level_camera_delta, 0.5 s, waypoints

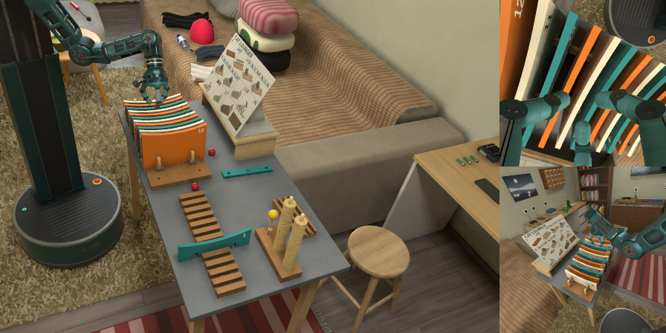R -260 999 1464, -1 100 1, -32 -2 95, 33, tips 0 -25 153, 22 12 152, -22 12 152. Base. Camera 2014, 8 66 75, 99 -11 0

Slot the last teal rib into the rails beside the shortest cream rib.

R500501499500500500501i500500500m500500500 B626500500
